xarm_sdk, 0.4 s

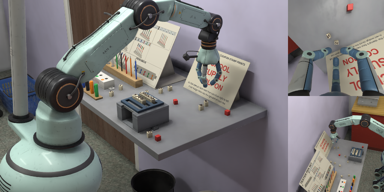R 634 34 109, -2 1 -100, 84 54 -1, 27, tips 0 -22 146, 19 11 146, -18 11 146. Base. Camera -531 -1244 868, 50 75 -43, 82 -57 -4
arm.set_servo_cartesian([634.0, 34.2, 109.3, -179.3, -1.1, 122.7])
arm.set_gripper_position(162)
arm.move_thumb(0.0, -21.5, 146.0)
arm.move_index(18.7, 11.3, 146.1)
arm.move_middle(-18.4, 10.6, 146.3)
base.move(0.0, 0.0, 0.0)

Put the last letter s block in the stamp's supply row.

arm.set_servo_cartesian([641.8, 33.3, 55.3, -179.7, -0.2, 129.1])
arm.move_thumb(0.0, -21.6, 146.1)
arm.move_index(18.6, 11.3, 146.0)
arm.move_middle(-17.9, 9.9, 146.0)
